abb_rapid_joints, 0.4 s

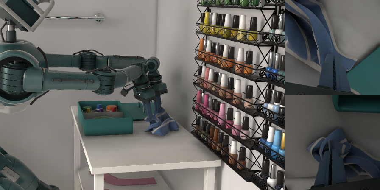R joints 84 -8 -84 48 -109 79 41, 590 94 786, 27 9 -96, -28 96 1, 2. L joints 86 20 -84 44 80 -82 -132, 663 220 783, 16 1 -99, -41 91 -6, 2. Torso joints 236. Base. Camera 129 -1767 1273, 22 95 -20, 98 -22 2
T_ROB_R: MoveAbsJ [84.0,-8.5,-83.7,48.3,-109.3,78.6,41.1], vmax, fine, tool0;
T_ROB_R: g_MoveTo 2.0;
T_ROB_L: MoveAbsJ [85.7,20.3,-84.1,43.7,80.1,-81.9,-131.9], vmax, fine, tool0;
T_ROB_L: g_MoveTo 1.6;
Set_torso [235.5];
Set_base [0.0,0.0,0.0];

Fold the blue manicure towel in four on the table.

T_ROB_R: MoveAbsJ [90.6,0.3,-78.6,54.4,-98.3,93.3,22.1], vmax, fine, tool0;
T_ROB_R: g_MoveTo 0.4;
T_ROB_L: MoveAbsJ [92.3,17.6,-81.7,48.1,83.4,-94.5,-111.7], vmax, fine, tool0;
T_ROB_L: g_MoveTo 2.6;
Set_base [0.0,0.1,0.0];
